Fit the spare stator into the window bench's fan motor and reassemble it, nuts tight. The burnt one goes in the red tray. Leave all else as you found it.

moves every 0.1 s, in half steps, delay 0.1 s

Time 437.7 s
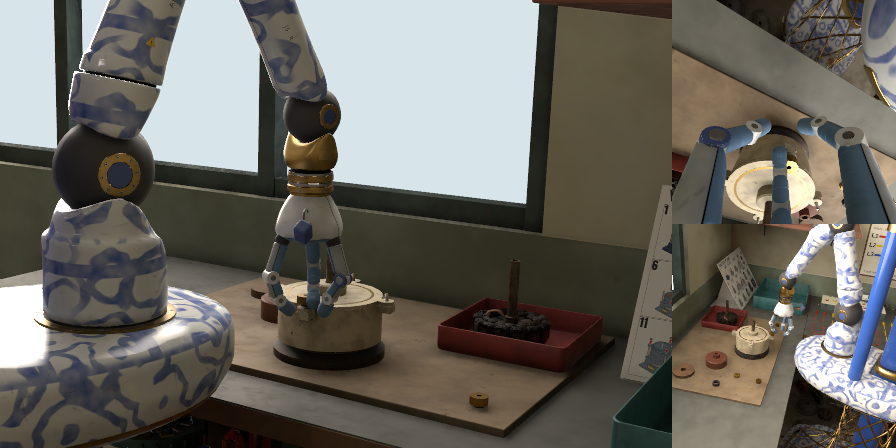C511 R490588569500600501417500556032t500474647i522513646m480506645e456458540

R479502543m499506502
R500502546m495509503
R519502545m492507504
R528502541m491504503
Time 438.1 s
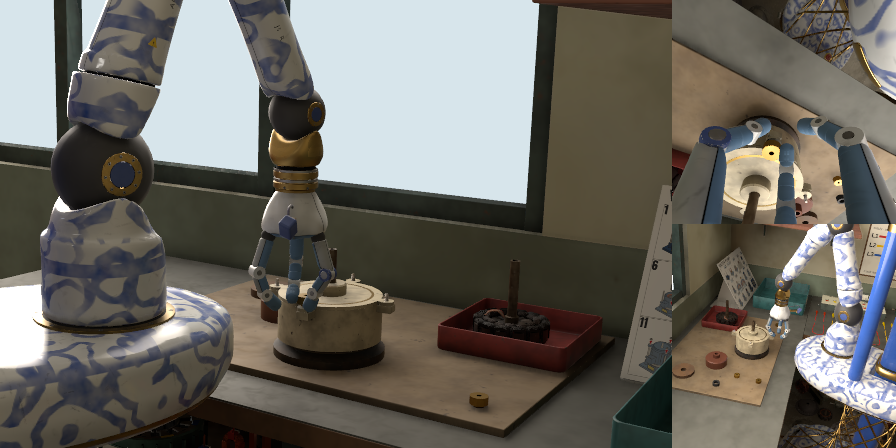C511 R489589578500600500417500555034t500474647i522513646m482516646e458459544

R519500527m493502502
Rm497498500
R500498500m500497499
hold
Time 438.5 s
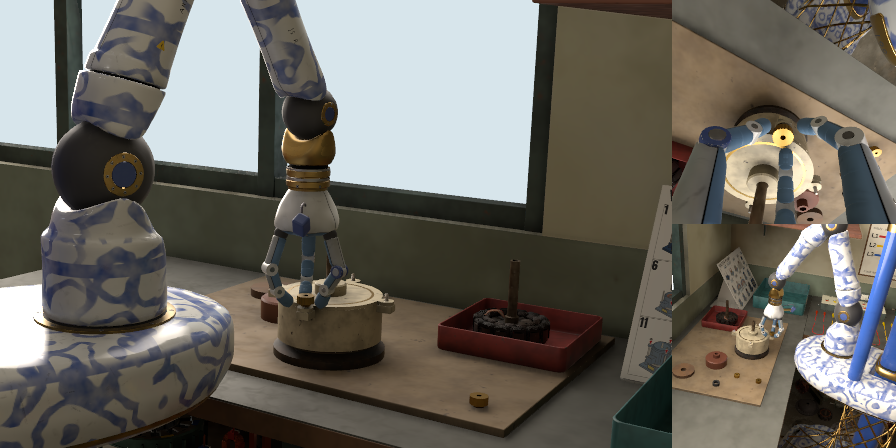C511 R491589581500600500417500555037t500474647i522513646m476515647e460460546

Rt500501500i499499500m503497500
Rt500503499i497498499m504497499
R500500500500498500500t500501500i499499500m501499500
R500500500500494500500t500502499i497499499m503498499
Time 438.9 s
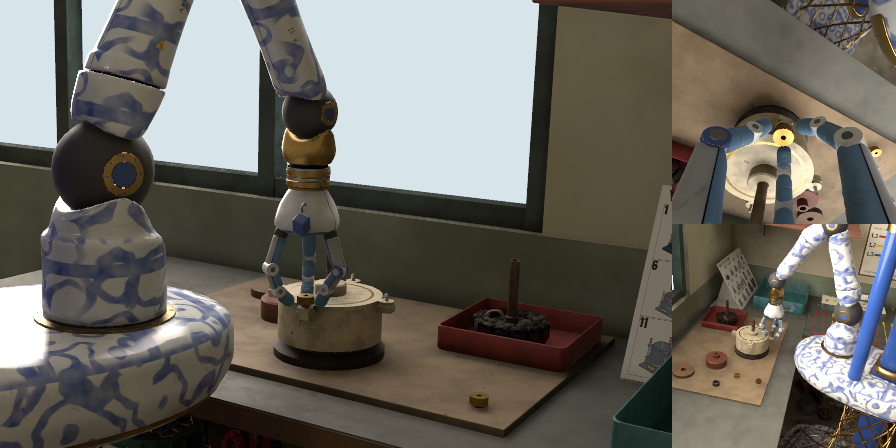C511 R492589581500600500416500555032t500476646i521512646m479512646e460460546

R500500500500486500500t500503499i497498499m503498499
R500500500500458500500t500500501i500500501m500500501
R500502500500428500500m498501501
R500502500500414500500t500498501i502501501
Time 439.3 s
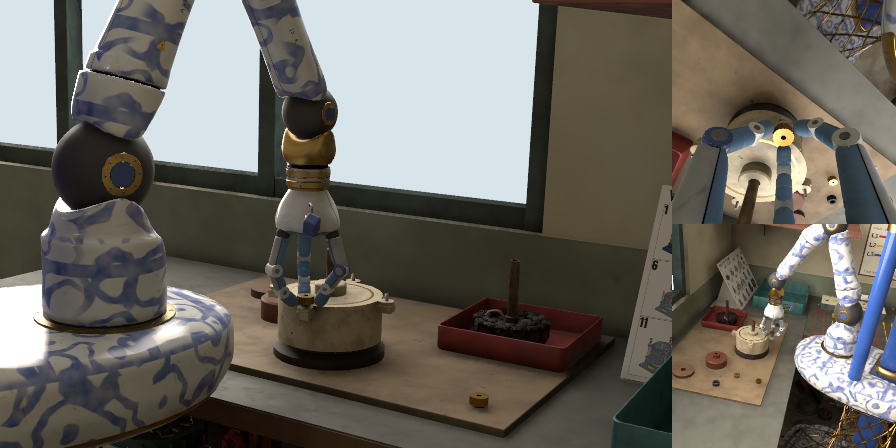C511 R491589581500600500404500528030t500477647i520511646m480511647e461460545

R498500499500410500500
R498500499500410500500
R500500500500416500500
R500500500500448500500
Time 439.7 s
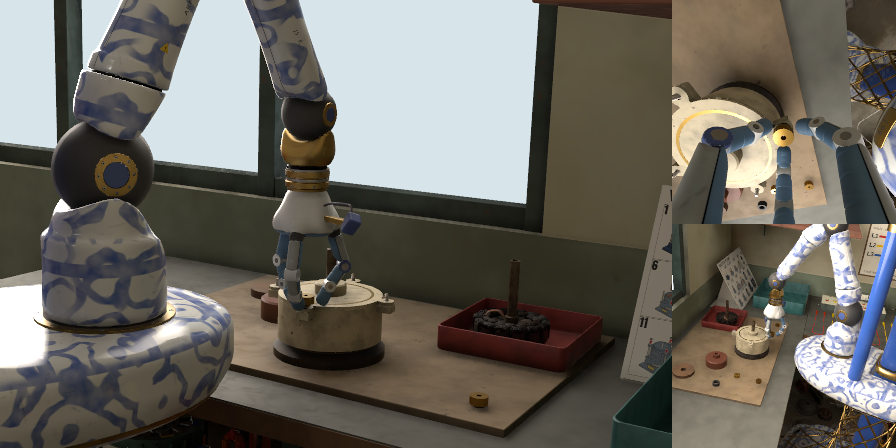C511 R491589581500600500406500465032t500476647i521512647m479512647e463461543

R500500500500480500500
hold
hold
Rt500503500i497499500m503498500
R499500497500502500500t500505500i496497500m505497500
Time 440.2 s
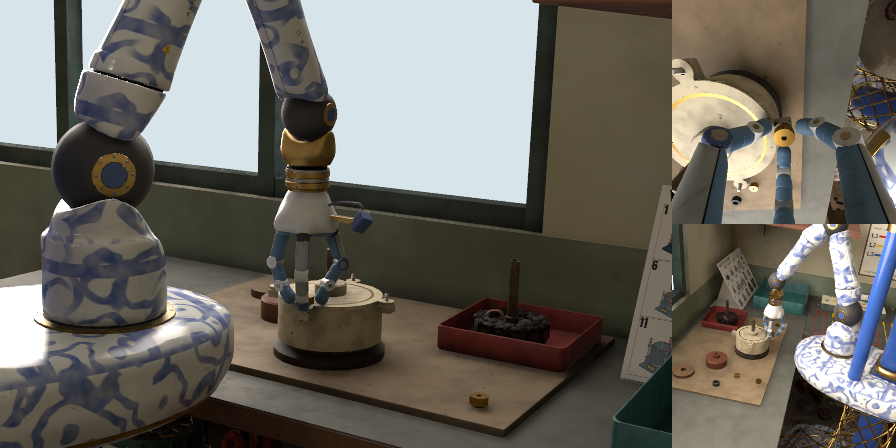C511 R491589581500600500410500457032t500476647i521512647m479512647e464461543

R499500497500504500500t500505500i496497500
R501500498500506500500t500505500i495497500m505497500
R500500500500510500500t500500499i495498500m505497500
R500500500500520500500i499500500m505497500
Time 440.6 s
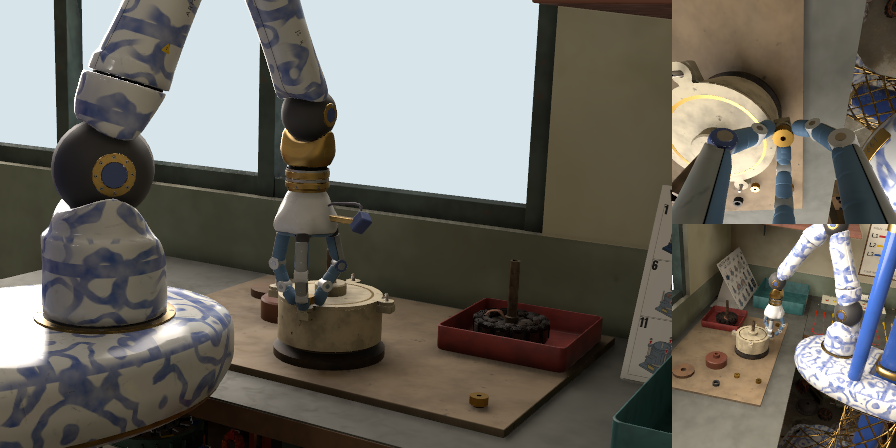C511 R491589581500600500409500460022t500481647i516509647m484509647e463461543

R500500500500554500500t500506498i494497497m506497497
R500500500500592500500t500512496i488493493m511494493
R501500498500612500500t500513495i487493493m511492492
R501500498500616500500t500513495i486492492m512491492
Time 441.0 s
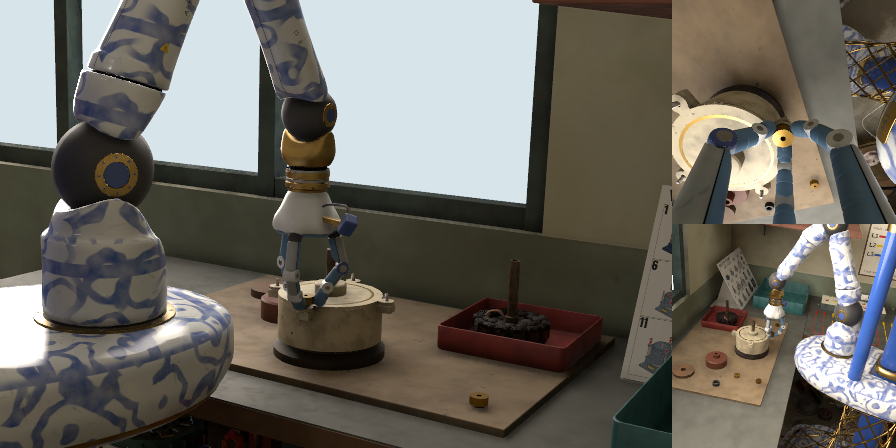C511 R491589581500600500400500507019t500481647i515508646m486509647e462460545

R501500498500614500500t500513494i485491492m514489491e481498517
R500498500500616500500t500514494i485490491m516488490
R500498500500616500500t500513494
R501500498500616500500
